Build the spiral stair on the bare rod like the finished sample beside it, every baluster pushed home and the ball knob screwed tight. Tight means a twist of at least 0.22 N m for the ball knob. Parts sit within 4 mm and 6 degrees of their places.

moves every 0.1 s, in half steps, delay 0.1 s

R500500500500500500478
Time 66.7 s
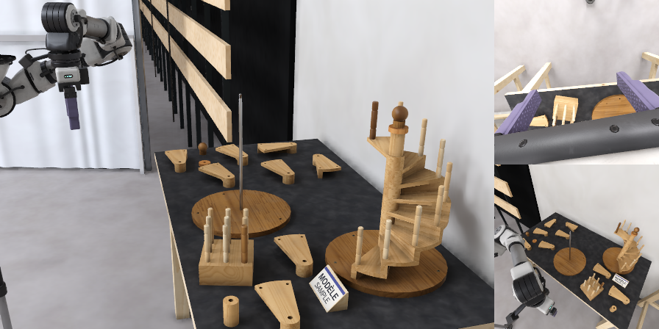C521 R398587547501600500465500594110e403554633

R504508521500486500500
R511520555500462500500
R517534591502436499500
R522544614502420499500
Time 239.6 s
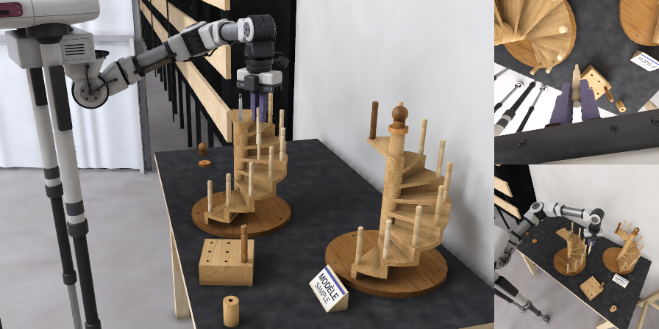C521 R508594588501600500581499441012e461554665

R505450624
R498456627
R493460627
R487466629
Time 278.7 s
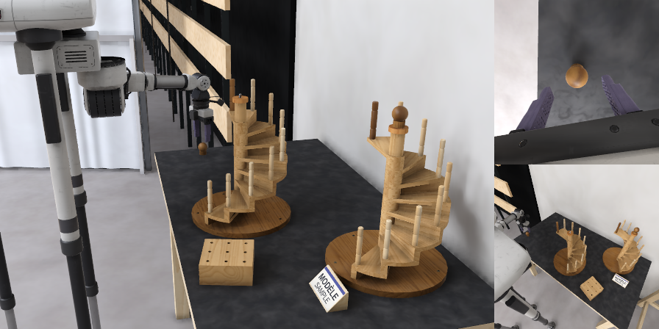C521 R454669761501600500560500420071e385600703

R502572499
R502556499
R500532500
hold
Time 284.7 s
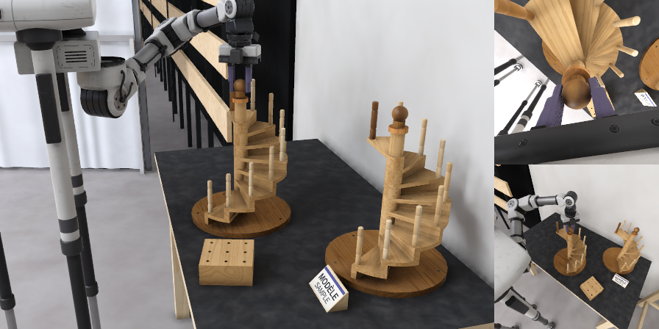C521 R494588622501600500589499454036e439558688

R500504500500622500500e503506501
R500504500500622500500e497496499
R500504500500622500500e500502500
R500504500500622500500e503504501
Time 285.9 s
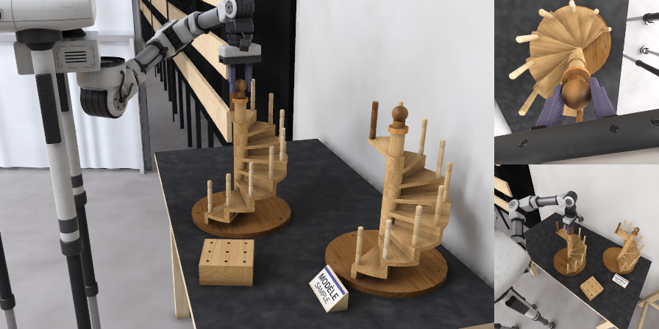C521 R494588622500600500401500483036e439558688

R500504500500622500500e500500500
R500504500500622500500e500500500
R500504500500622500500e500502500
R500504500500622500500e498500501
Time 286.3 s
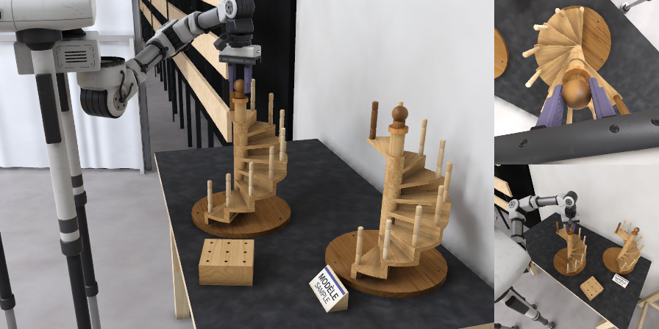C521 R494588622500600500421500561036e439558688

R500504500500622500500e498500501
R500502500500622500500e504508502
R500502500500622500500e501506502
R500502500500622500500e504510502
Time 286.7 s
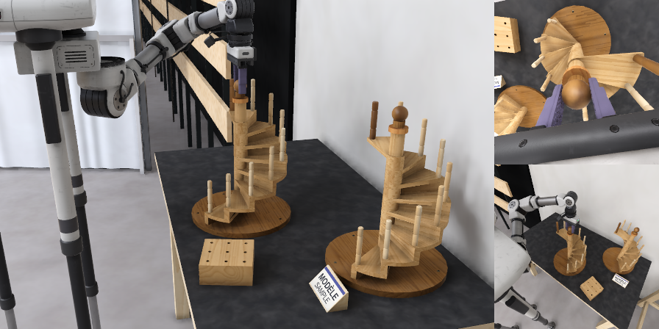C521 R494588622500600501492499600036e440559688

R500502500500622500500e501504502
R500502500500616500500
R500502500500576500500e511520502
R500502500500532500500
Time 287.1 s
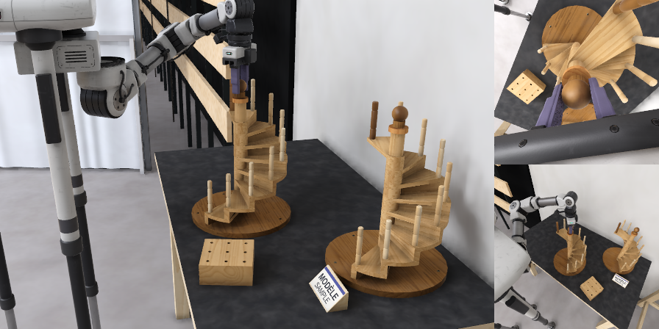C521 R494588622500600501561499579036e442562688

hold
hold
R500502500500500500511
hold
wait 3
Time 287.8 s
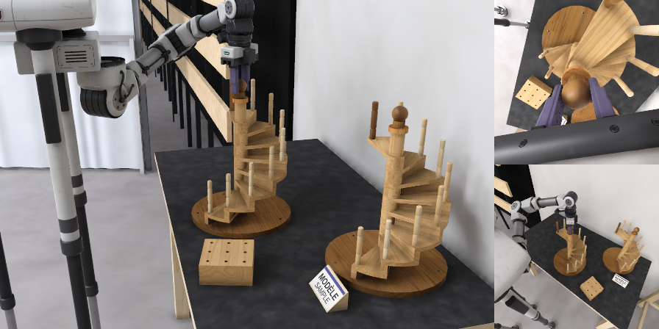C521 R494588622501600501563499578038e442562688

hold
R500500500500492500500
R500500500500454500500
R500498500500412500500e472456497
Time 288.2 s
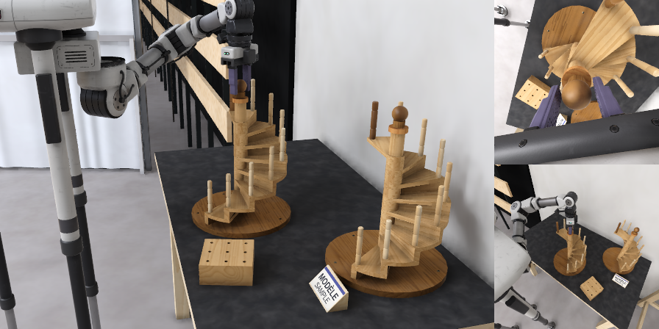C521 R494588622501600501560499580047e441561688

R500498500500386500500
R500498500500380500500
R500500500500380500500e477464493
R500500500499380498500e483478496
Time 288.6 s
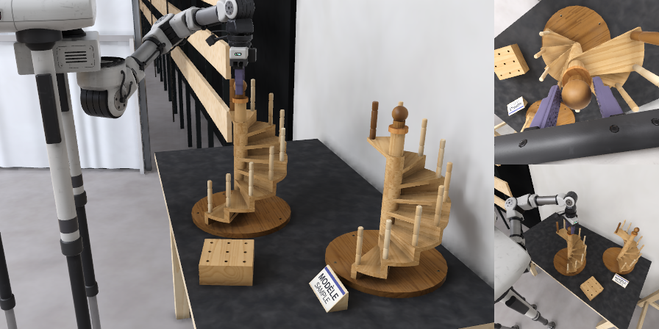C521 R494588622500600501487499599047e435551687

R500500500499380498500e493492500
R500498500500380500500e501502502
R500500500498382501500e506510501
R500500500500382500500e497498499
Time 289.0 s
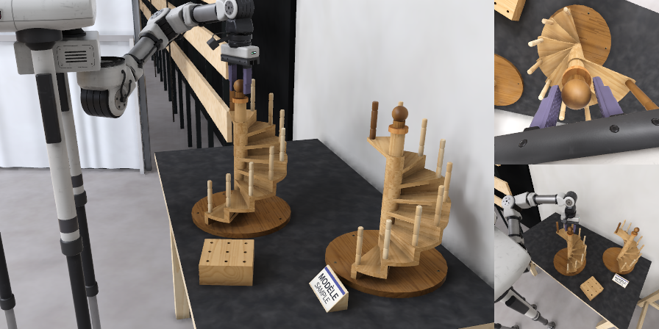C521 R494588622500600501418500558047e434550687

R500500500500380500500e497498499
R500498500500380500500e501500502
R500500500499380498500e501504502
R500500500500380500500e500500500
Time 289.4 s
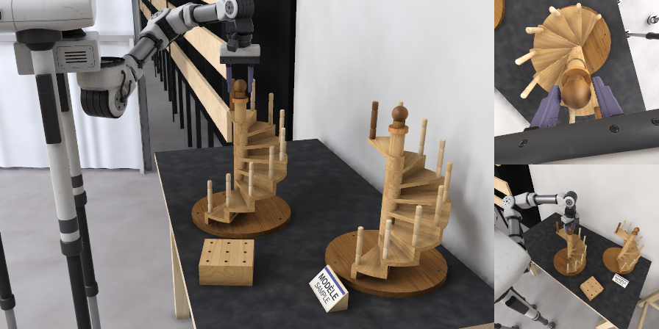C521 R494588622500600500402500479047e434550687

R500502500500380500500e499500498
R500500500500380500500e499498498
R500500500500380500500e500498500
R500500500500380500500e504504502
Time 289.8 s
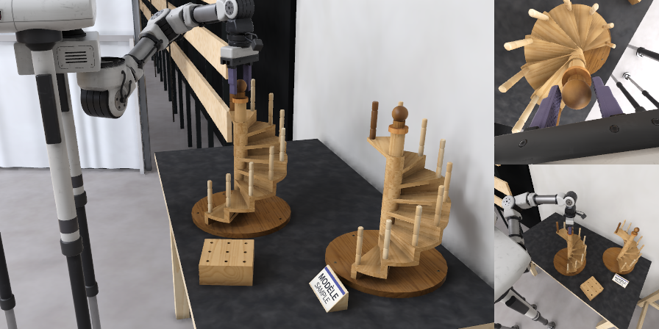C521 R494588622500600500449501414047e434550687

R500500500500382500500e507510503
R500500500500382500500e499498498
R500500500500380500500e499496498
R500500500500380500500e500500500
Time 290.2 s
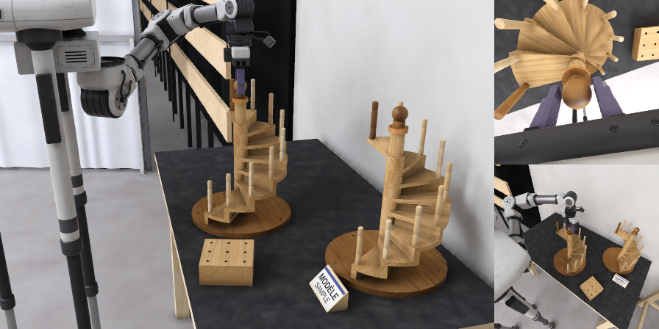C521 R494588622500600500528500404047e434550687

R500500500500380500500e503504501
R500500500500380500500e502500499
R500500500500380500500e499498498
R500500500500380500500e493490497
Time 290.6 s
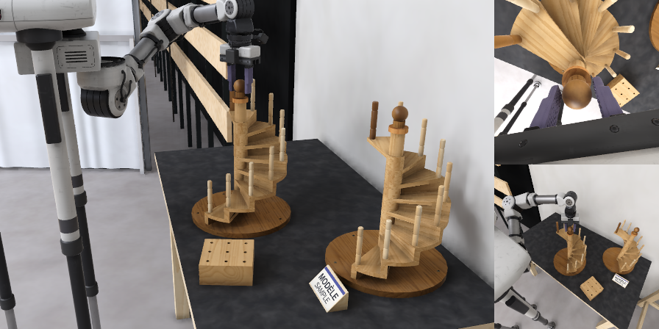C521 R494588622501600500590500456047e434550687

R500500500500380500500e485474491
R500500500500388500500e490480495
R500500500500426500500
R500500500
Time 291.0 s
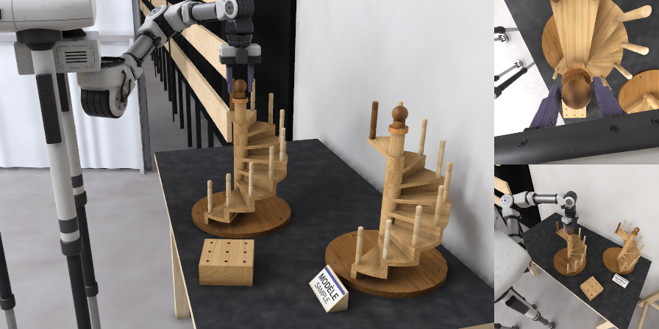C521 R494588622501600501595499533047e432547686

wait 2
R500500500500500500460
R500500500500500500460
R500500500500500500460
hold
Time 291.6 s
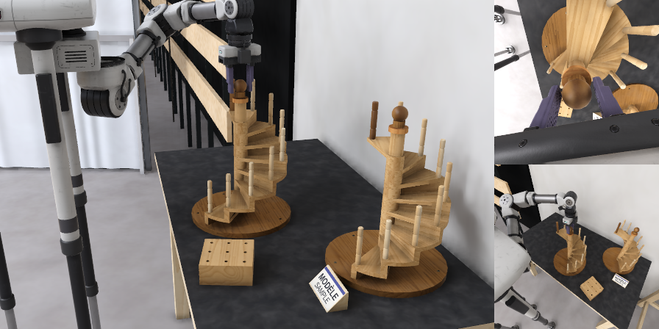C521 R494588622501600500592499538047e432546686

hold
R500500500501500502490
R500502500500524500490
R500502500500568500490e525544513
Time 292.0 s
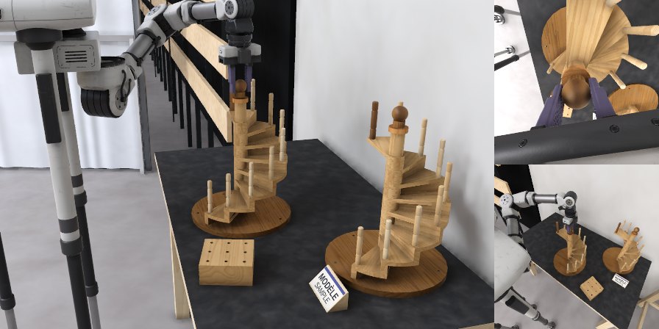C521 R494588622500600501593499537035e432547686

R500502500500604500490
R500502500500620500500
R500502500500622500500e529548508
R500502500500622500500e517526504
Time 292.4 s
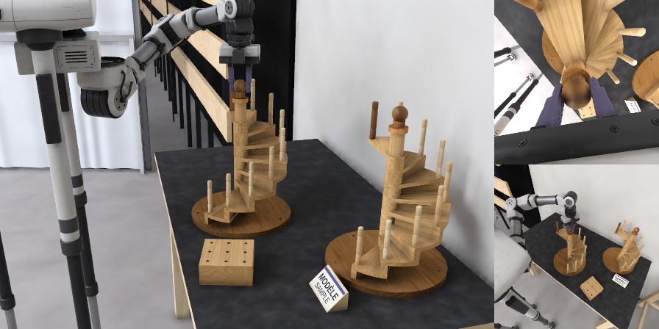C521 R494588622501600501595499469036e439558688

R500502500500620500500e503504501
R500502500500620500500e500500500
R500502500500620500500e500502500
R500502500500620500500e497498499
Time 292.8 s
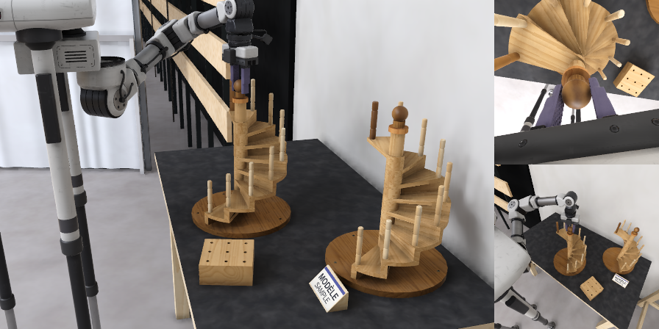C521 R494588622501600500542500409036e439559688

R500502500500620500500e498500501
R500502500500620500500e503504501
R500502500500620500500e503504501
R500502500500620500500e499498498
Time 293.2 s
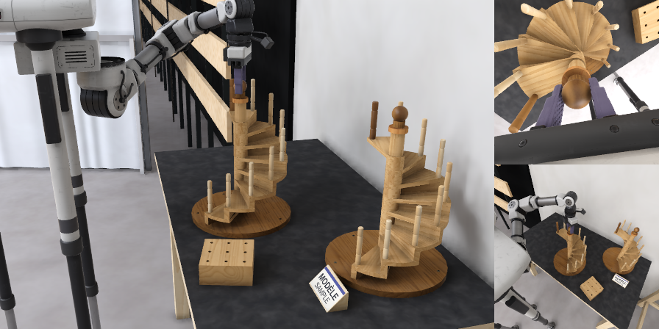C521 R494588622501600500461500408036e439559688

R500504500500620500500e500500500
R500504500500620500500e500500500
R500504500500620500500e497498502
R500504500500620500500e500500500
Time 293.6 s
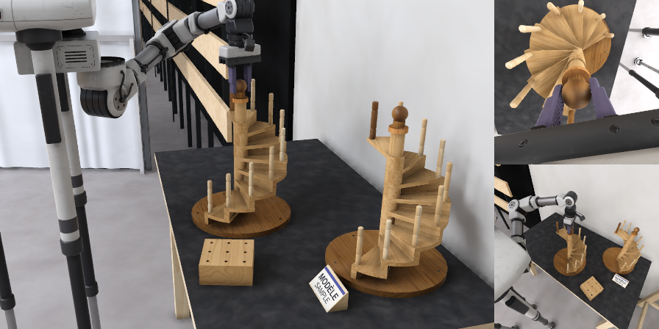C521 R494588622500600500406500466036e439558688

R500504500500620500500e500500500
R500504500500620500500e504510502
R500504500500620500500e501504502
R500504500500620500500e496496500
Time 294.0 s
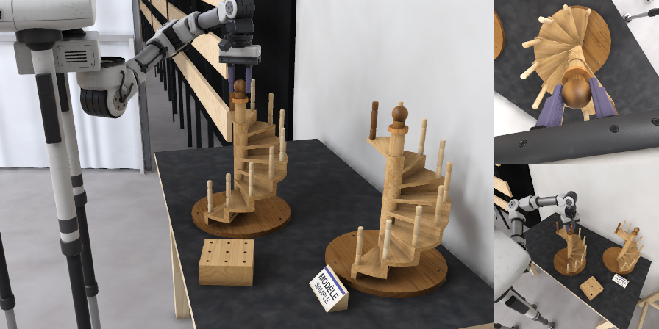C521 R494588622500600500411500546036e440559688

R500504500500620500500e498500501
R500504500500620500500e500502500
R500504500500622500500e501506502
R500504500500620500500e504506500
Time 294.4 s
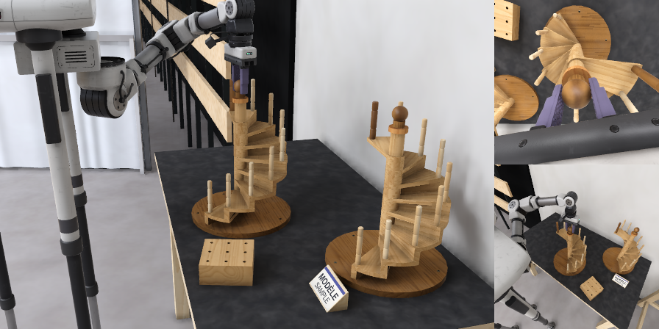C521 R494588622500600501474499596036e440559688

R500504500500620500500e501504502
R500504500500620500500e507514503
R500504500500596500500
R500504500500552500500
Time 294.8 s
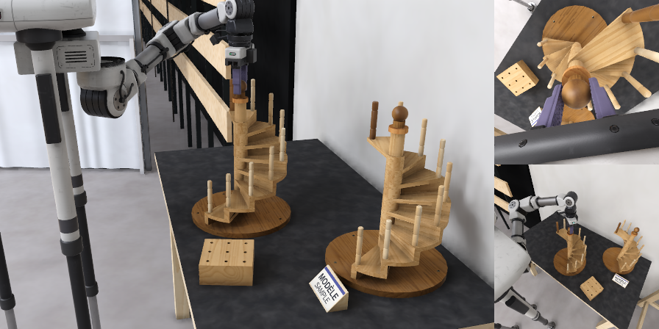C521 R494588622500600501553499585036e441561688

hold
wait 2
R500502500500500500511
hold
hold
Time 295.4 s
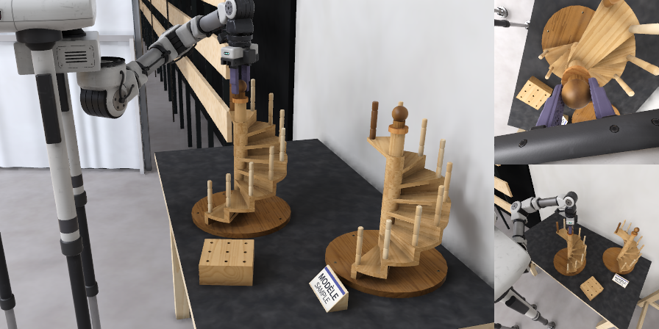C521 R494588622501600501564499577035e442562688

hold
hold
R500502500
R500500500500474500500
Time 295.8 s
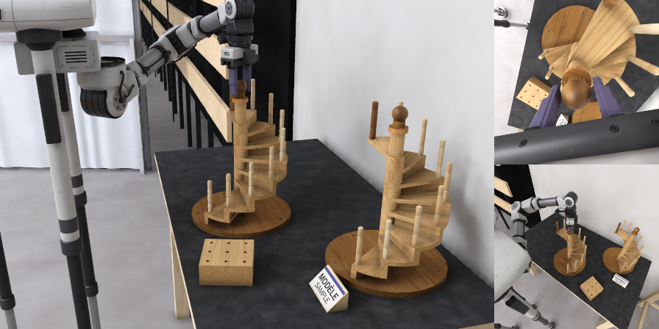C521 R494589622501600501564499577046e442563688

R500500500500430500500e477464498
R500498500500396500500
R498498501500382500500e460438492
R500500500499380498500e469452491
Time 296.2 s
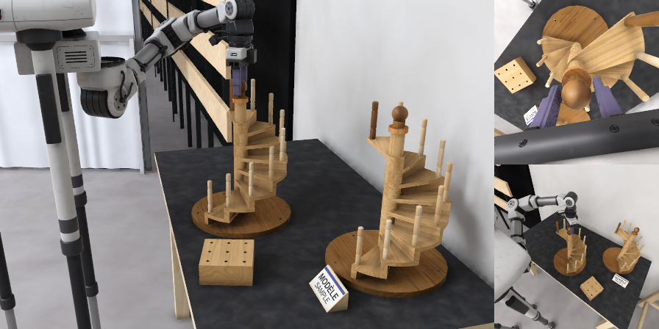C521 R494589622500600501509499600046e437554687

R500500500499380498500e480470494
R500500500498380501500e494492499
R500500500498380501500e500500500
R500500500500380500500e501502502
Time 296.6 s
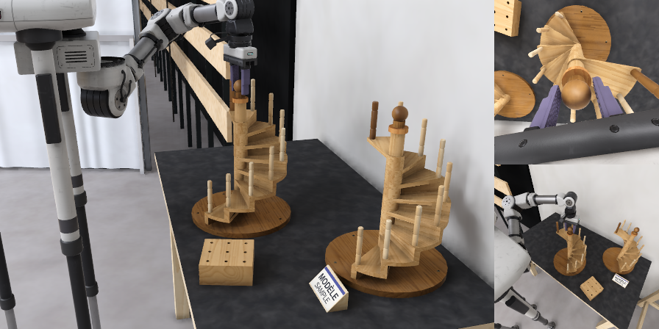C521 R494589622500600500432500574046e434550687

R500500500500380500500e503504501
R500500500500380500500e500500500
R500500500500380500500e497498499
R500500500500380500500e499498498
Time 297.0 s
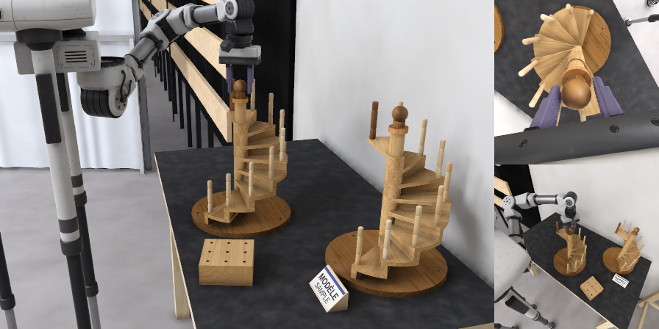C521 R494589622500600500400500500046e434550687

R500500500500380500500e504508502
R500500500500380500500e499498498
R500500500500380500500e497496499
R500500500500380500500e500500500
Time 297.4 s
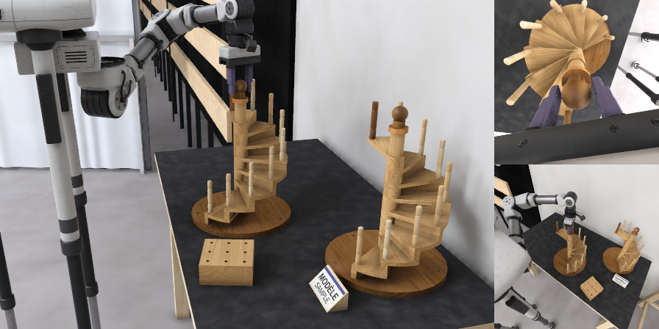C521 R494589622500600500432500426046e434550687

R500500500500380500500e504506502
R500500500500380500500e500500500
R500500500500380500500e499498498
R499500498500380500500e500500500
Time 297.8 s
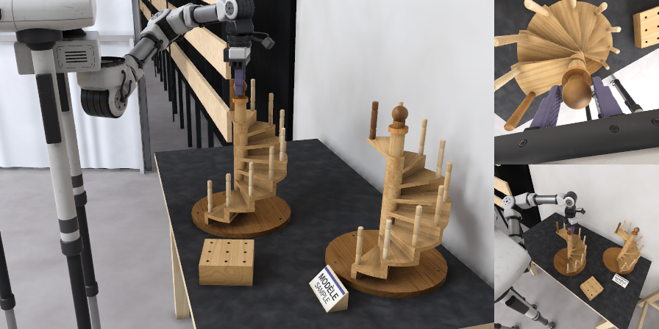C521 R494589622500600500508500400046e434550687

R500500500500380500500e502500499
R500500500500382500500e503502501
R500500500500380500500e506508501
R500500500500380500500e499496498
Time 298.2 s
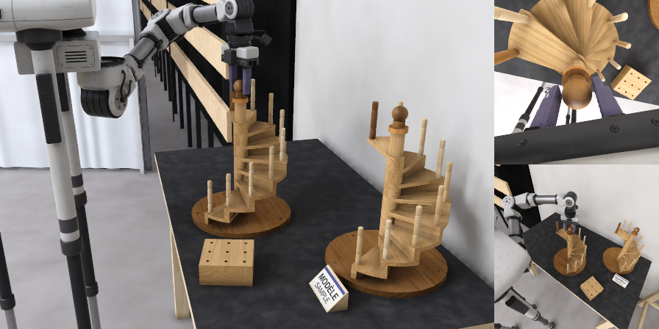C521 R494589622501600500579500438046e434551687

R500500500500380500500e498494497
R500500500501380502500e487476491
R500500500500380500500e491482494
R501500502500404500500e492486495
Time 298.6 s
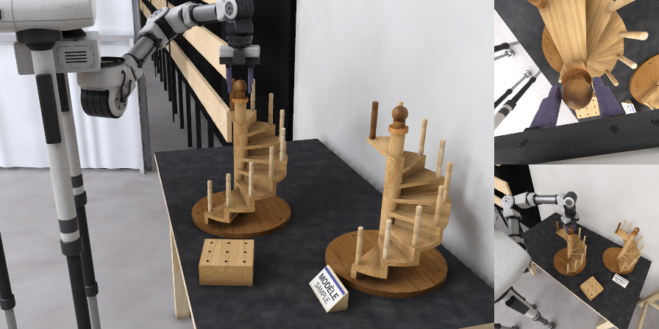C521 R494589622500600501599499517046e432547686

R500500500500450500500
hold
R500500500500498500500
hold
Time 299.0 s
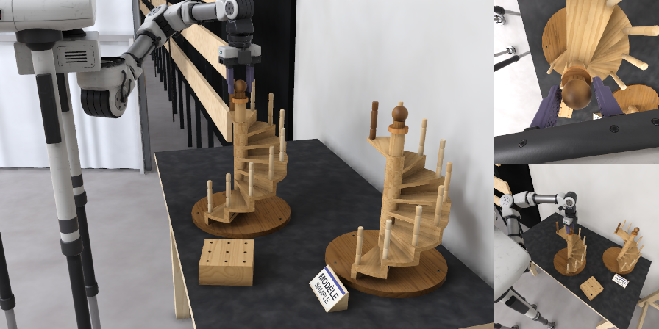C521 R494589622500600501592499538046e432547686

hold
R500500500500502500460
R500500500500502500460
R500500500500500500460
R500500500500500500461
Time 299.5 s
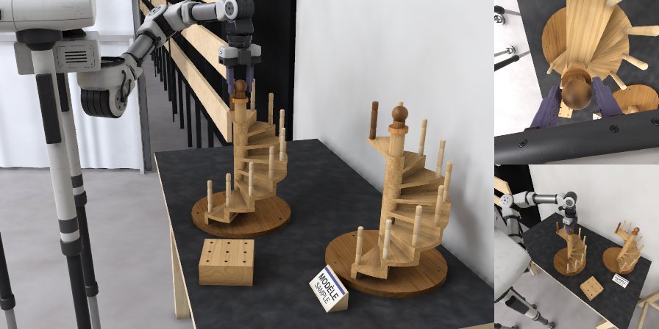C521 R494589622501600501593499538037e432547686

R500500500500508500500
R500500500500546500500
R500502500500588500500e530550514
R500502500500614500500
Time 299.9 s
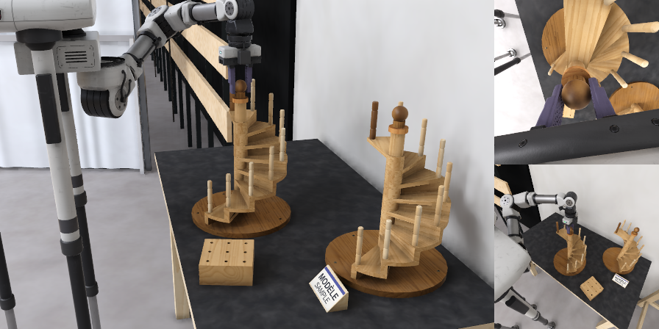C521 R494589622501600501598499519036e435551687

R499502498500620500500
R499502498500620500500e521534503
R499502498500620500500e506510501
R499502498500620500500e503504501
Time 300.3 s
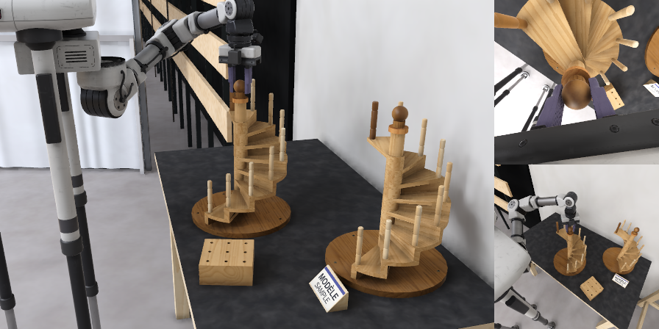C521 R494589622501600501581500442036e439559688

R500502500500620500500e500500500
R500502500500620500500e497496499
R499502498500620500500e500500500
R499502498500620500500e500500500
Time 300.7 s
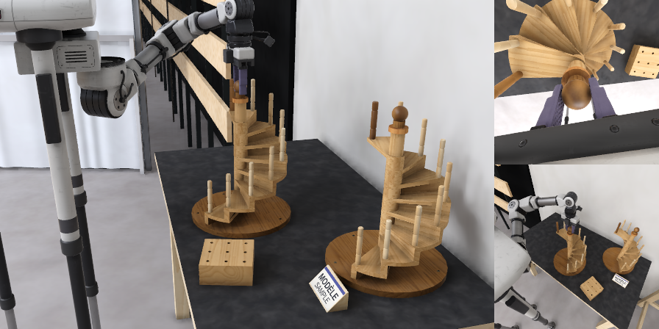C521 R494589622501600500512500401036e439558688

R499502498500622500500e503506501
R500502500500620500500e500502500
R500502500500620500500e497496499
R500502500500620500500e500500500
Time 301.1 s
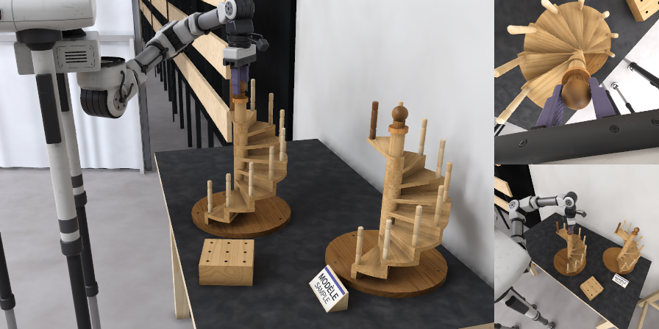C521 R494589622501600500435500424036e439559688

R500502500500620500500e502500499
R500502500500620500500e501504502
R500502500500620500500e500500500
R500502500500622500500e500500500
